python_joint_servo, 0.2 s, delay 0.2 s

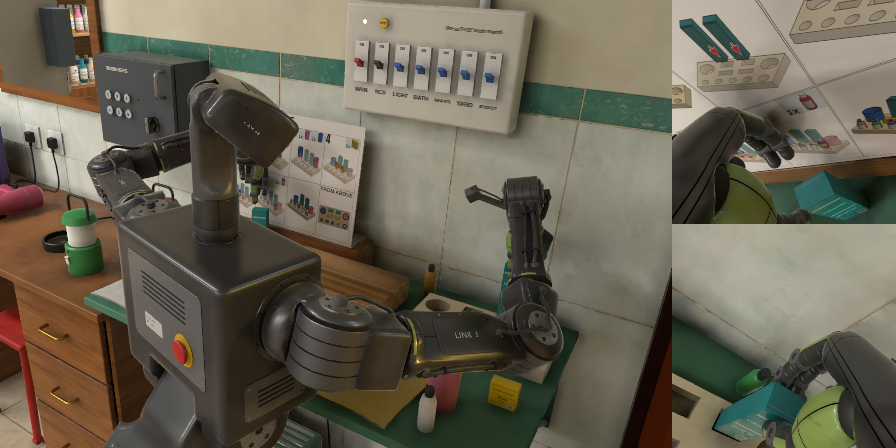R joints 75 23 -47 74 48 -87 23, 644 -143 1020, -2 0 -100, 98 20 -2, 20, tips 15 29 124, 24 63 125, 6 64 125, -10 43 56, -22 41 51. L joints 101 82 -85 101 63 -85 57, 467 509 1039, 0 0 -100, -77 -63 0, 46, tips 15 -16 124, 23 -77 125, 6 -78 125, -10 -40 66, -21 -39 60. Torso joints 387. Base. Camera -384 -651 1559, 65 66 -39, 72 -69 4
right.servo_j([1.310, 0.395, -0.819, 1.286, 0.838, -1.513, 0.408])
right.gripper.move(0.020)
right.move_thumb(0.015, 0.029, 0.124)
right.move_index(0.024, 0.063, 0.125)
right.move_middle(0.006, 0.064, 0.125)
right.move_ring(-0.010, 0.043, 0.056)
right.move_little(-0.022, 0.041, 0.051)
left.servo_j([1.760, 1.433, -1.488, 1.771, 1.102, -1.477, 0.990])
left.gripper.move(0.046)
left.move_thumb(0.015, -0.016, 0.124)
left.move_index(0.023, -0.077, 0.125)
left.move_middle(0.006, -0.078, 0.125)
left.move_ring(-0.010, -0.040, 0.066)
left.move_little(-0.021, -0.039, 0.060)
torso.move(0.387)
base.move(0.000, 0.000, 0.000)

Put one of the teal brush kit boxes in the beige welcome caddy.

right.servo_j([1.292, 0.399, -0.821, 1.291, 0.832, -1.499, 0.409])
right.gripper.move(0.005)
right.move_thumb(0.018, 0.049, 0.118)
right.move_index(0.022, 0.051, 0.121)
right.move_middle(0.006, 0.057, 0.122)
right.move_little(-0.021, 0.041, 0.051)
left.gripper.move(0.047)
left.move_little(-0.021, -0.040, 0.060)
